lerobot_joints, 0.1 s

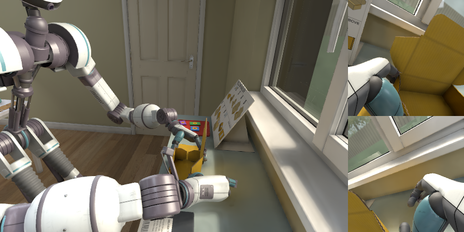R joints 64 41 -37 85 93 -44 24, 835 -147 912, -8 85 -53, 100 9 -1, 24, tips 25 27 133, 25 89 135, 9 54 93. L joints 37 28 -21 110 44 -45 55, 717 66 835, 14 -82 -55, -99 -17 1, 119, tips 23 12 152, 26 -134 151, 6 -123 156. Torso joints 450. Base. Camera 858 -682 1346, -24 89 -39, 96 27 1
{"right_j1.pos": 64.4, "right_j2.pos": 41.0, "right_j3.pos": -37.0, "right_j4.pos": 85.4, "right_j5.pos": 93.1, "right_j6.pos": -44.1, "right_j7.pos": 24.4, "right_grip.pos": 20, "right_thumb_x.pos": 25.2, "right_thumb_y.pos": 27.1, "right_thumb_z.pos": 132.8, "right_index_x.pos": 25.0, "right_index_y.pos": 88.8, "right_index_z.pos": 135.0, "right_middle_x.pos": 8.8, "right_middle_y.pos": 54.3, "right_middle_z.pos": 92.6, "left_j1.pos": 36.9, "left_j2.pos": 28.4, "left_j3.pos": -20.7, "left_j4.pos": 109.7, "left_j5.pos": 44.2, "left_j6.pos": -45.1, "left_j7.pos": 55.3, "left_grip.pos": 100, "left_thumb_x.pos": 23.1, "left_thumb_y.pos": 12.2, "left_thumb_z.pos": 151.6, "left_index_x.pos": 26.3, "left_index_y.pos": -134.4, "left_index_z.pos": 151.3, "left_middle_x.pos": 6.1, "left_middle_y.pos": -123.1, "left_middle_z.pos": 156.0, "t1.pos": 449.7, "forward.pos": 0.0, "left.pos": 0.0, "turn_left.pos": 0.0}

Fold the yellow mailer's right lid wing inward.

{"right_j1.pos": 61.6, "right_j2.pos": 43.4, "right_j3.pos": -37.1, "right_j4.pos": 90.9, "right_j5.pos": 90.2, "right_j6.pos": -41.6, "right_j7.pos": 28.7, "right_grip.pos": 20, "right_thumb_x.pos": 28.2, "right_thumb_y.pos": 27.2, "right_thumb_z.pos": 132.7, "right_index_x.pos": 24.6, "right_index_y.pos": 88.4, "right_index_z.pos": 135.5, "right_middle_x.pos": 8.8, "right_middle_y.pos": 55.0, "right_middle_z.pos": 93.3, "left_j1.pos": 37.8, "left_j2.pos": 28.8, "left_j3.pos": -21.6, "left_j4.pos": 109.5, "left_j5.pos": 44.7, "left_j6.pos": -45.7, "left_j7.pos": 54.3, "left_grip.pos": 88, "left_thumb_x.pos": 17.1, "left_thumb_y.pos": -3.8, "left_thumb_z.pos": 152.6, "left_index_x.pos": 30.3, "left_index_y.pos": -105.4, "left_index_z.pos": 158.3, "left_middle_x.pos": 6.2, "left_middle_y.pos": -98.3, "left_middle_z.pos": 154.8, "t1.pos": 449.7, "forward.pos": 0.0, "left.pos": 0.0, "turn_left.pos": 0.0}
